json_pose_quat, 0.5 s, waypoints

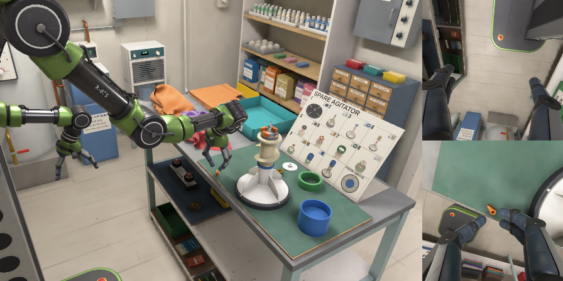R 613 -100 921, 4 -6 -100, 55 -83 7, 21, tips 0 -20 146, 12 19 147, -12 19 147. L 152 221 844, 10 0 -99, -99 0 -10, 126, tips 0 75 145, 12 -74 147, -12 -74 147. Base. Camera 34 -1002 1645, 45 74 -50, 86 -50 3
{"right": {"position": [0.613, -0.100, 0.921], "rotation": [0.033, 0.958, 0.286, 0.011], "gripper": 0.021, "thumb": [0.000, -0.020, 0.146], "index": [0.012, 0.019, 0.147], "middle": [-0.012, 0.019, 0.147]}, "left": {"position": [0.152, 0.221, 0.844], "rotation": [0.036, -0.706, 0.706, -0.036], "gripper": 0.126, "thumb": [0.000, 0.075, 0.145], "index": [0.012, -0.074, 0.147], "middle": [-0.012, -0.074, 0.147]}, "base": [0.000, 0.000, 0.000]}

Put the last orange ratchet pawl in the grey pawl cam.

{"right": {"position": [0.611, -0.100, 0.889], "rotation": [0.033, 0.959, 0.282, 0.010]}}
